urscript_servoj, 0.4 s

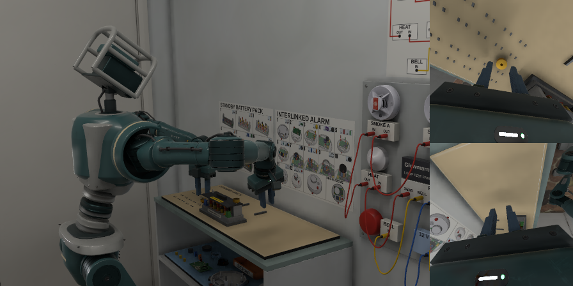R joints 115 73 -122 116 -83 55 -51, 442 -278 143, 27 32 -91, -96 4 -27, 22. L joints 88 44 -104 101 -94 75 77, 460 201 54, 0 0 -100, 34 -94 0, 37. Torso joints 396. Base. Camera -473 -1561 646, 48 85 -19, 87 -50 -3
servoj([2.0086, 1.2825, -2.1366, 2.0305, -1.4451, 0.9649, -0.8984]) # right
rq_move(204) # right
servoj([1.5436, 0.7755, -1.8185, 1.7557, -1.6429, 1.3131, 1.3425]) # left
rq_move(169) # left
set_torso([0.396])
set_base([0.000, 0.000, 0.0000])

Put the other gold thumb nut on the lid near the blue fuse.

servoj([1.5280, 0.7714, -1.8233, 1.7493, -1.6563, 1.2998, 1.3454]) # left
